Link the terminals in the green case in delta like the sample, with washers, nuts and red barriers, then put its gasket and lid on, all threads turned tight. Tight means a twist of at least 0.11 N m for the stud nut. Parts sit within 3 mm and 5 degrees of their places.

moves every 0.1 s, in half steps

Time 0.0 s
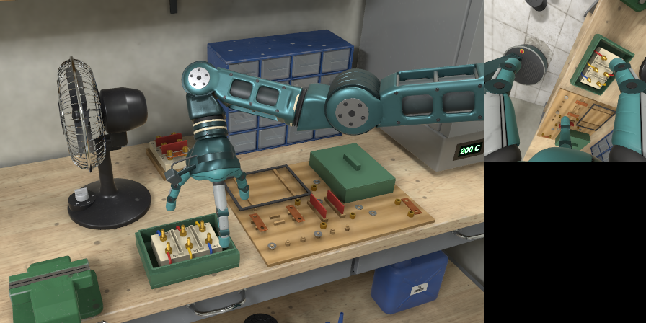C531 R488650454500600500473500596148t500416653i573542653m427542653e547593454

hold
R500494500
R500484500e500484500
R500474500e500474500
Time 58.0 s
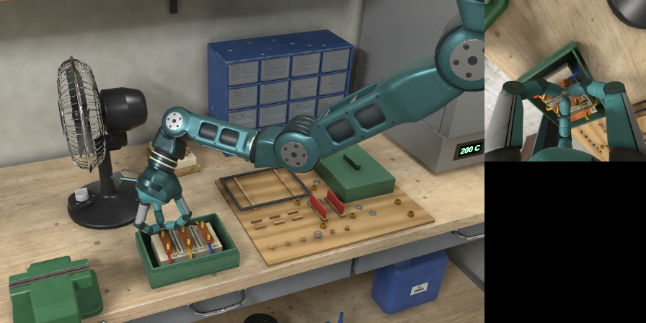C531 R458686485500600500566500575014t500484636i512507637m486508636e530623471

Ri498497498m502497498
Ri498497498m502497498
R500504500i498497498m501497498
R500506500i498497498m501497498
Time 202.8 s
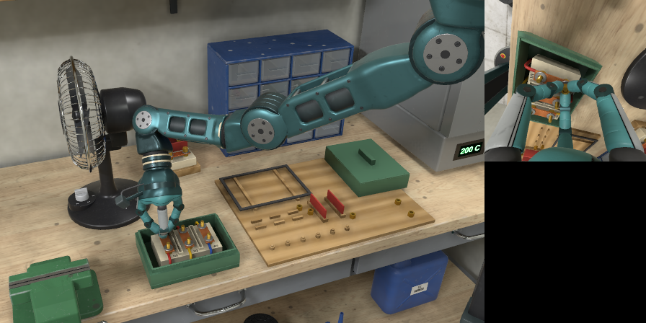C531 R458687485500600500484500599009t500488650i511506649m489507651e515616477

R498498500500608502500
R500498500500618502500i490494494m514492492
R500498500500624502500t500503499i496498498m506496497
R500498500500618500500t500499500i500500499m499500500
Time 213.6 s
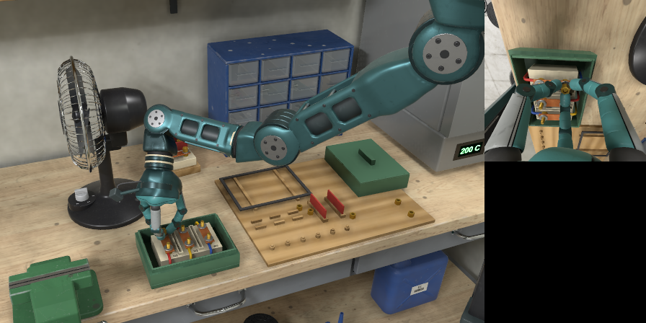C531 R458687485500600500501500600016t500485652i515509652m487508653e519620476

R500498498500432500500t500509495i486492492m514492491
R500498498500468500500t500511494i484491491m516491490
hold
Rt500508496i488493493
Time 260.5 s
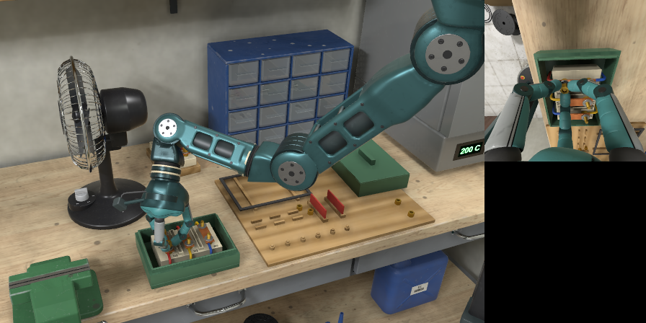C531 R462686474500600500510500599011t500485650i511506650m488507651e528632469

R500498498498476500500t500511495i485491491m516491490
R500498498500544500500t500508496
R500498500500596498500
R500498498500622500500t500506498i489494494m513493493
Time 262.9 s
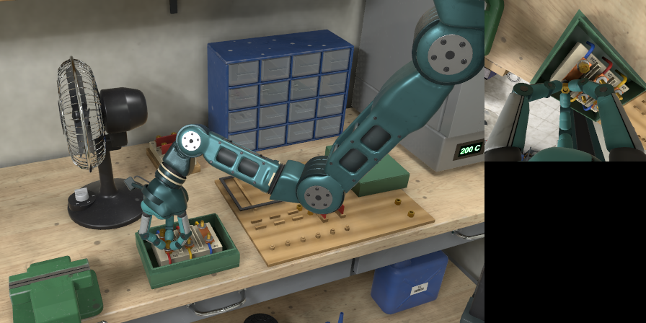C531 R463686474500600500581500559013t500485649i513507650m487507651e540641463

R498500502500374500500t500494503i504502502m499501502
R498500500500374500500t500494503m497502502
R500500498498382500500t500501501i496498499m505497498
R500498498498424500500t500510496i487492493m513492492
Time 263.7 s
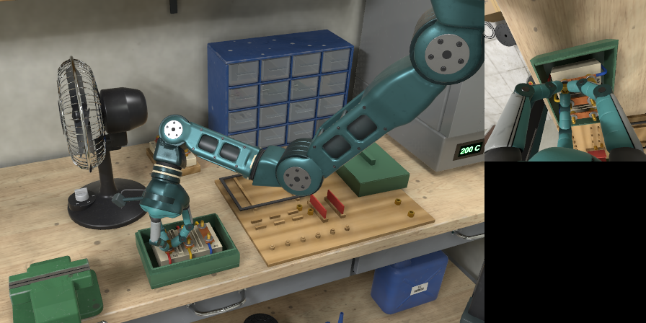C531 R463687474501600500546500589009t500487650i511506650m489506650e531634468

R500498500500626500500t500506497i490494494m511493493
R500498498500626500500t500502499i496498498m504498498
R498498498500608502500t500499500i501500500m499500500
R500498498500526502500
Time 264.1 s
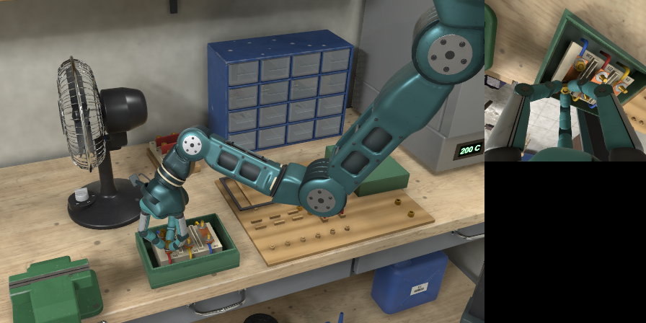C531 R462686474500600500595500531012t500486650i512507651m487507651e541641462

R500498500500438500500
R500500502500386500500
R498500500500374500500t500495503i504502502m499500502
R498500500500374500500t500500501i497498500m504498499
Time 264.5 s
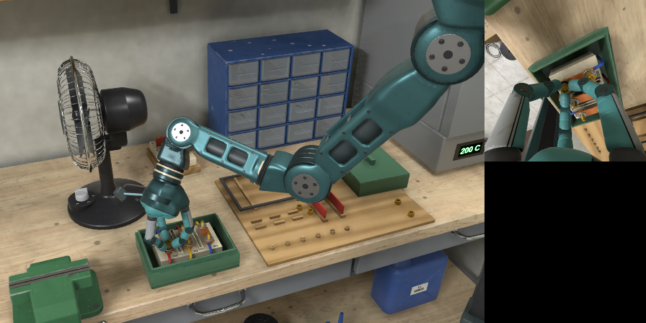C531 R462686474500600501547499588016t500483651i514508651m486508652e534637466

R500500500498382500500t500506497i490494495m511494494
R500498498498424500500t500513494i483490490m517490489
R500498498498476500500i486492491
R500498498500542498500i486492491m516491490
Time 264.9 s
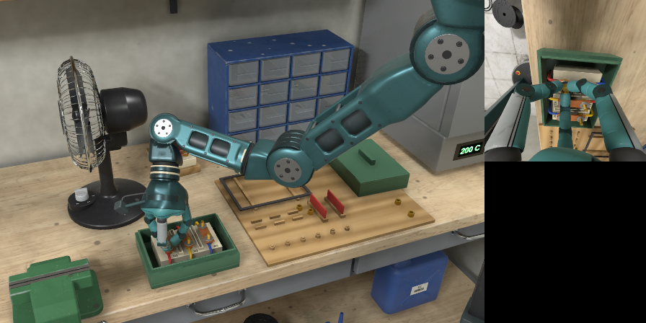C531 R462686474500600500508500600009t500486650i510506650m489507651e526630469

R500498500500594498500
R500498498500622500500t500510495
R500498498500626502500t500507496i489494494m512493493
R500498498500626500500t500503499i496498498m504498498
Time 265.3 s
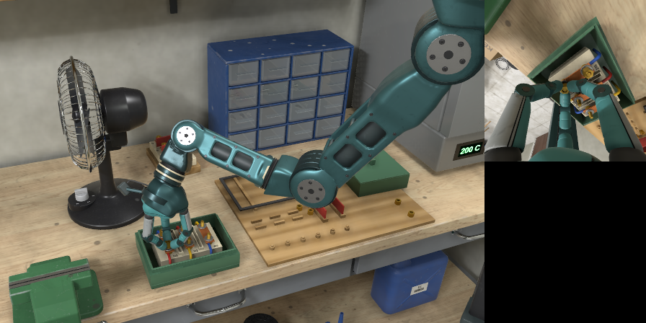C531 R463686474500600500580500561009t500486650i511506650m489507651e537639465

R500498498500608500500t500499500i501500500m499500500
R498498498500526502500t500499500m499501500
R500500498502446502500t500499500i500500499
R500500500502436500500t500499500
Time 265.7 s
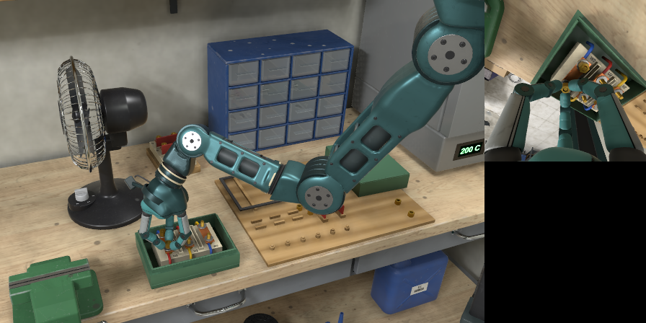C531 R463686474499600500584500555013t500485650i513507651m487507651e540641463

R498500500500468500500t500500499
Rt500501500
R500500500
R500500500500492500500
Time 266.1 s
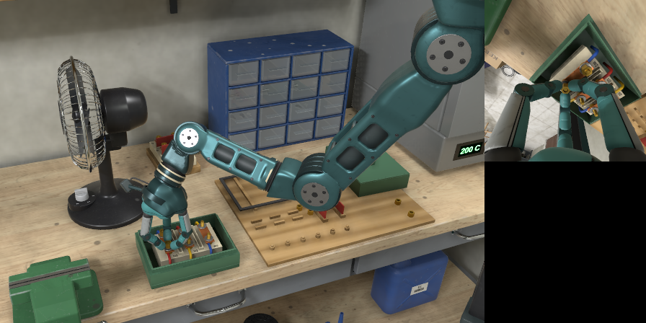C531 R462686474500600500579500561013t500486650i513507650m487508651e538640464

R500500500500452498500
R500502500500406498500t500498502i503502502m500500501
R500502500500380500500t500496502m502499501
R500500500498384500500t500499500i499500500m502499499
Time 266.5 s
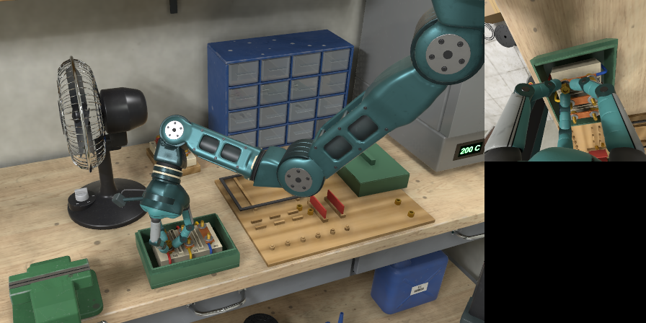C531 R463687474500600500527500596017t500483652i515509652m487508652e531634468

R498498500498424500500t500507497i491495496m509495495
R498498500500478500500t500513494i484491491m515491490
R500500500500544500500t500512494i485491491m516491490
R500498500500594500500
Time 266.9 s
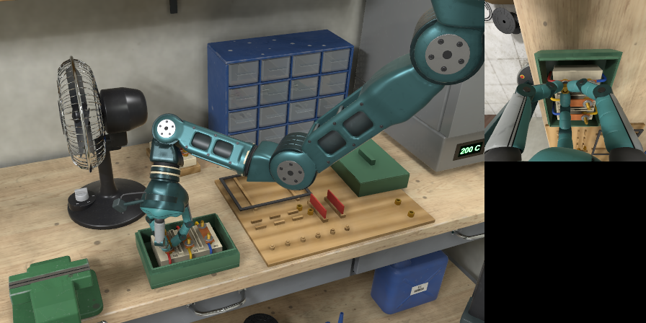C531 R462687474500600500525500597009t500487650i511506650m489507651e527631469

R500498500500620500500t500505497i493496495m510494494
R500498500502626500500t500504498i494496496m508495495
R500498500502626500500t500502499i498499499m503498499
R500498498500608502500t500501500i500500501m499500500
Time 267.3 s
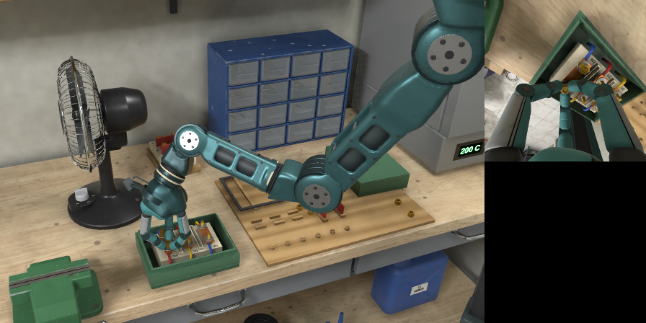C531 R462686474501600500591499542011t500486651i512507650m488507651e539640463

R500498498500526502500t500499500i501500500
R500500500500438500500i501500499m499501499
R500502502500386500500t500499500i500500499
R500500500498376500500t500497502i503502502m500500502
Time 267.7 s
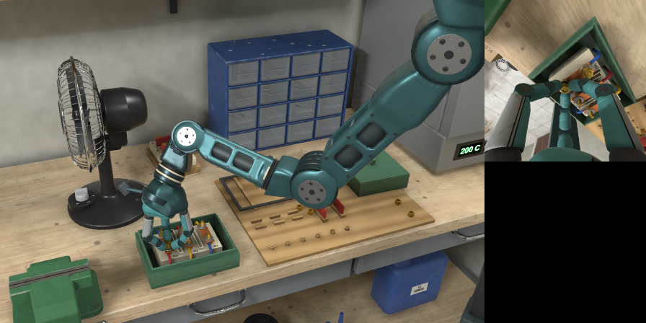C531 R463686474500600501565499576014t500485651i513508650m486508651e537639465

R500500500498374500500t500497502i504502502m499501502
R498498500500382500500t500503499i496498498m504498498
R498498498498424500500t500511495i486492493m513493492
R500498498498478500500t500501501i500500501m501499501
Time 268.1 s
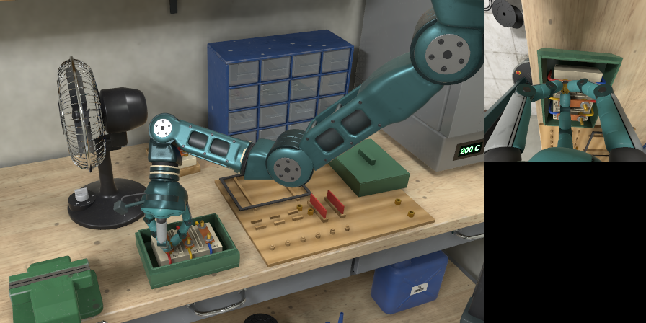C531 R462686474500600500505500600010t500487651i511506650m488507651e526630469

R500500500500544500500t500498501i503502502m499500501
R500500500502594500500t500504498i495497497m507496496
R502500500500620500500t500511494i487493492m514492491
R500500500500624502500t500510495i488493493m513493492
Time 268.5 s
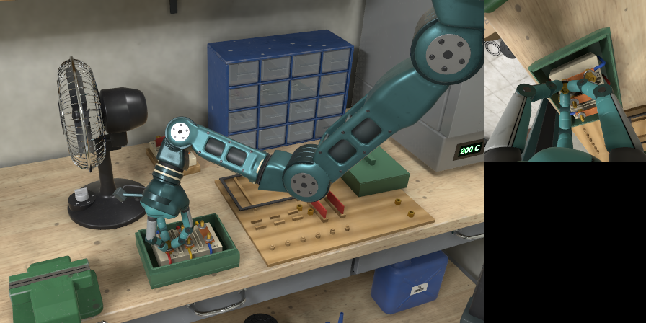C531 R463687474501600500564500577010t500486651i511506650m489507651e534636467

R500498498500626502500t500502499i497499499m503498499
R500498498500610502500t500498501i503502501m498501501
R500498498500528500500t500497501i503502501m497502501
R500500500500436500500t500497501i503502501m497502501
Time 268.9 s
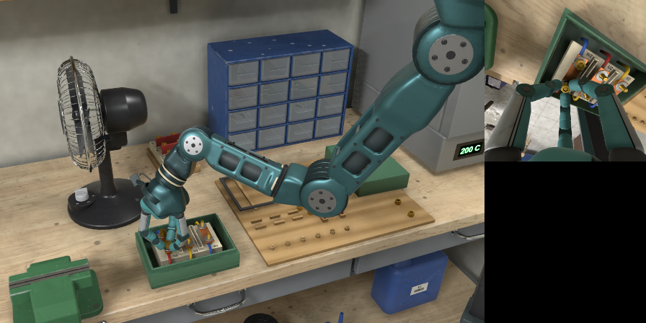C531 R463686474500600500591500541015t500484652i514508651m486508652e541642462

R498502502500386500500t500497500i502501500m497502500
R498500502500376500500t500502500i500500501m502499500
R498498502500374500500t500505500i498499501m504498500
R500498500500382500500
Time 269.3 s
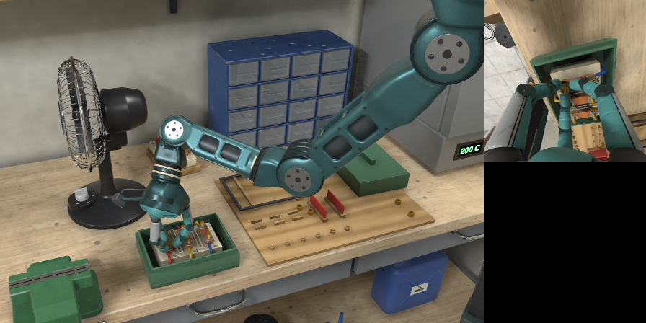C531 R462686474500600500527500596015t500485653i514508652m487508653e531634468

R500498498498424500500t500499500i496498500m499500500
R500500498498478500500i496497500
R500500502500544500500i495497500m499500500
R502500502500594500500t500507498i494496497m508495497
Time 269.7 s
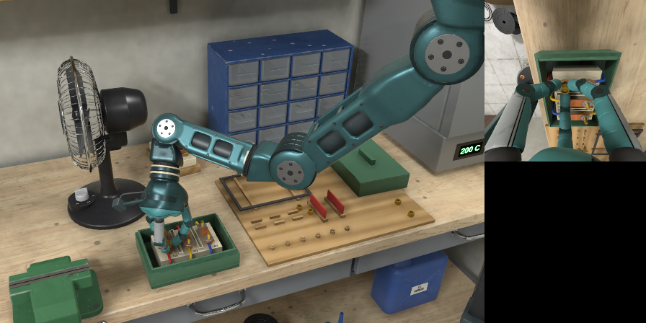C531 R462686474500600500525500597013t500484652i511506653m486508653e527631469

R502500500500620500500t500513495i488493492m515491492
R502500498500626500500t500514493i485492489m517490490
R502500498500628500500t500508495i490494493m511493493
R500498498500612502500t500500499i500500498m502499498
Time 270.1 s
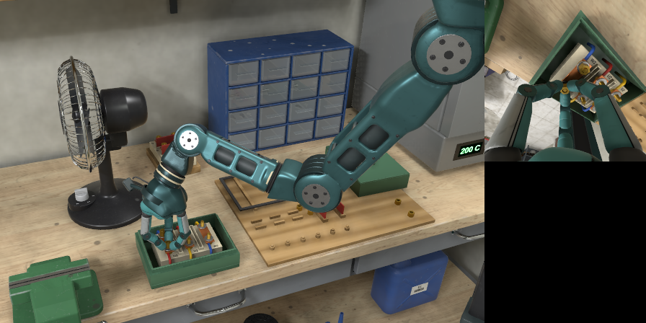C531 R463687474501600500590499543010t500487652i511506652m488507652e539640463

R500498498502528502500t500494500i506503500m495503500
R500498498502438502500t500494501i507504501m494503501
R500498500500388500500t500494501
R498500502500376500500t500502501i499499501m501499501
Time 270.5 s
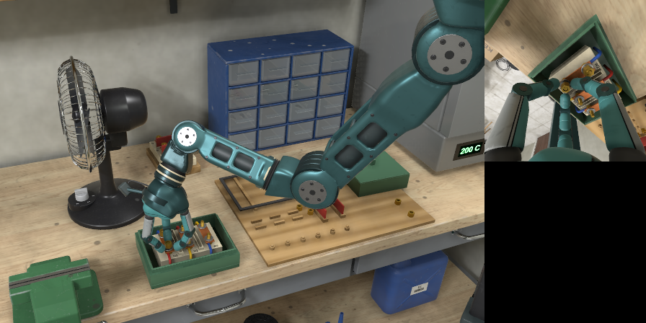C531 R463686474501600500566499575023t500480652i517510652m483510652e537639465

R495500503500374500500t500505500i496498500m504498500
R498500500498382500500i495497500m505497500
R498498498498424500500t500505500i495497500m505497500
R500498498498478500500t500505500i495497500m505497500
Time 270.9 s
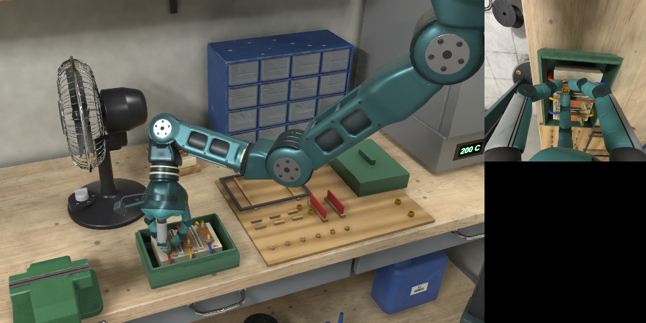C531 R462687474500600500505500600012t500486653i512507653m487507653e526630469

R500498500500544500500t500505500i497498500m501500500
R500500502500594500500t500505497i493496495m509495495
R502500502500620500500t500510494i486492491m515491490
R502500500502626500500t500509495i487493492m514492492
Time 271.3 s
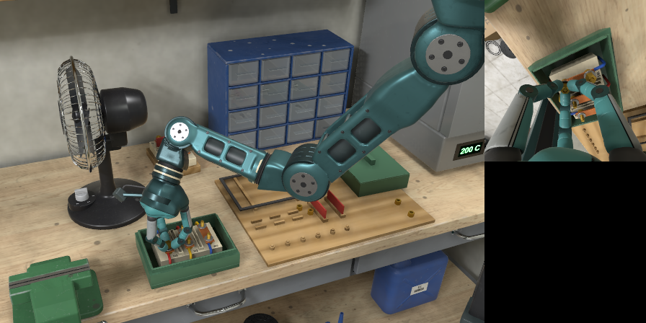C531 R462687474501600500564500577009t500487652i511506652m488507653e533636467

R500500498502626500500t500503499i496498499m504498499
R500498498502610502500t500499501i501501501m498501501
R500498500500528502500t500498501i502501501m498501501
R500500500500438502500t500498500i502501500m497502500
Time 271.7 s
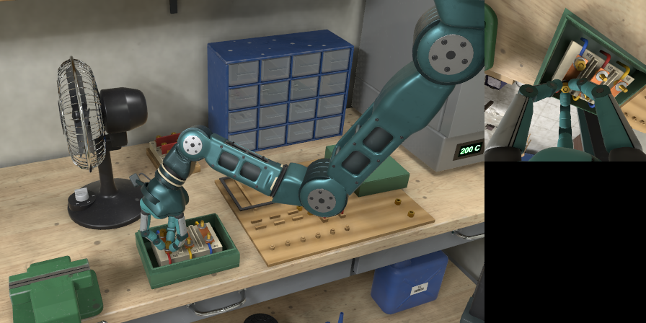C531 R463686474500600500591500541014t500485654i513508654m487508654e541641462

R500502502500386500500t500498500i502501500m497502500
R498502502500374500500t500503499i495497499m505497499
R498500502500374500500t500503499i493496499
R500498500500382500500t500502499m506496499
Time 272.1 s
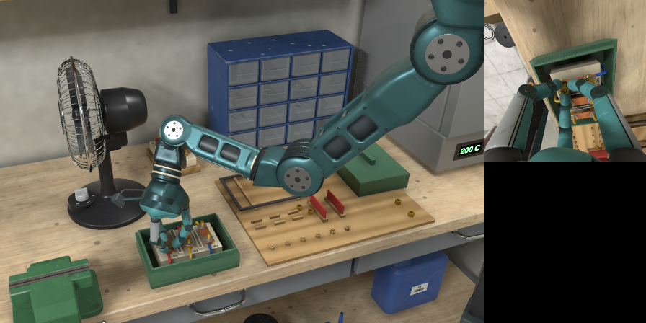C531 R462687474500600501527499596012t500485653i511507654m487507654e531634468

R500498498498424500500t500507496i493496495m508495495
R500498498498468500500t500513493i486492490m514492490
Rt500517491i480488485m519489486
hold
Rt500515492i481489487m518489488
hold
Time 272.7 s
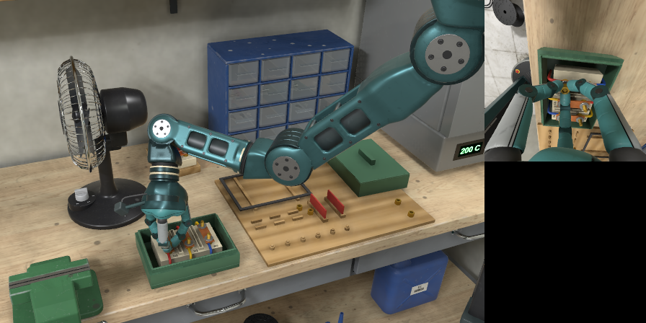C531 R463687474500600500504500600008t500487652i510506653m489506652e525629470

R500494498
R500492498
hold
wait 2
R500494498500508502500
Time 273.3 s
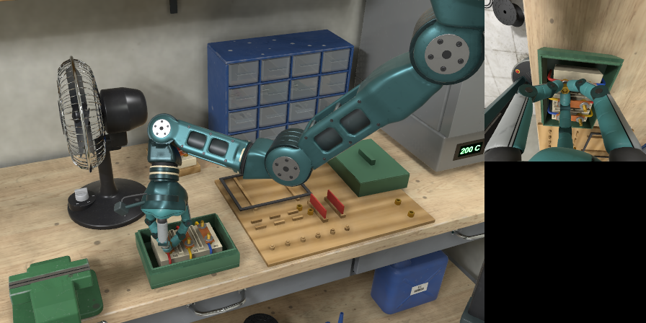C531 R462687474500600500504500600008t500487652i510506653m489506652e525629470

R500494500502550500500
R500494500502594500500
R500494498500620500500
R500494498500626502500t500511495i486491491m514491492
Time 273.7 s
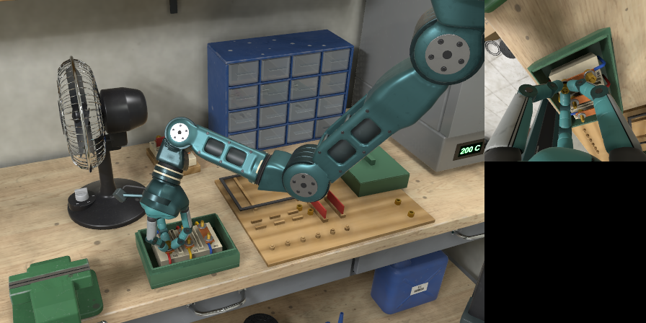C531 R463687474501600500564499577008t500487652i510506653m489506652e534636467

R500494498500626502500t500504498i495497497m505497497
R500494498502610502500t500499500i501500500m499500500
R500494498502526502500t500499500
R500496498500436500500t500498500i501501500m499501500
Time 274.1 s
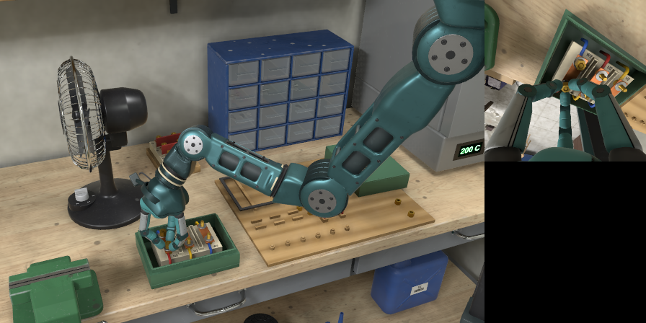C531 R463686474500600500591500542013t500486652i513508654m487507653e541641462

R500502502500386498500t500497500i501500499m498501499
R498502502500376500500t500503500i498499499m503498500
R500502502500374500500t500505500m505497500
R500500500498382500500t500503500i499499499m501500499
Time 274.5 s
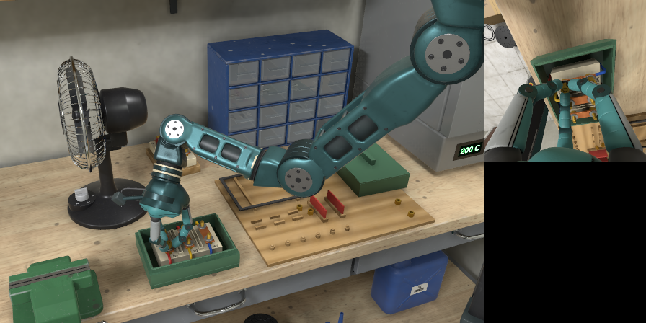C531 R462686474499600501527500596012t500486653i513507653m487508654e531634468

R500500498498424500500t500505497i492496496m508495495
R500500500500478498500t500510494i486492492m515491490
R500500502500544498500t500513492i481489488m521488486
R502500502500594500500t500508496i488493493m514492491
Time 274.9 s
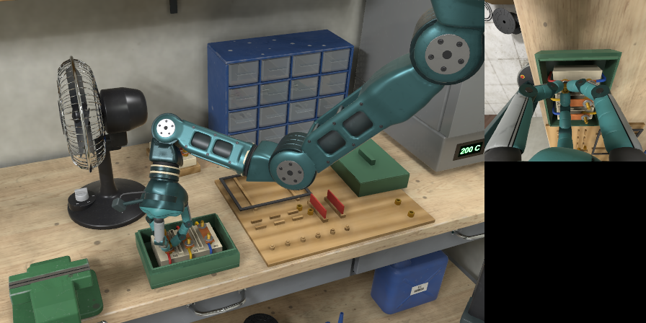C531 R462686474500600500526500597008t500488651i510506652m488507652e527631469

R502498500500620500500
R502498500500626500500t500506497i491495495m511494494
R502498498500626500500t500503498i496498498m504498498
R500498498502608502500t500500499i500500499m499500500
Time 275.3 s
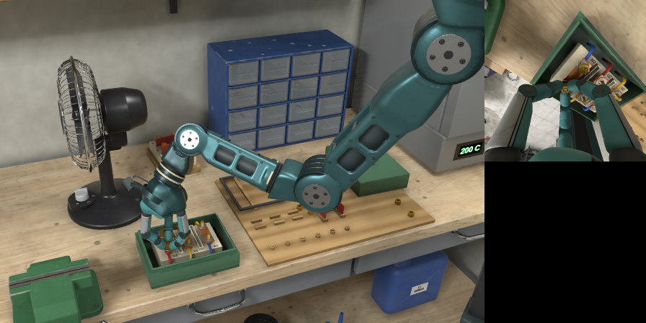C531 R462686474500600500591500542010t500487652i511507652m487507652e539640463

R500498498502526502500t500499500i501500500m499501500
R502500498500438500500t500498500i501500500m499501500
R502502500500386498500t500497500i501500499m498501500
R498502502500374500500t500499501i501500500m502499500
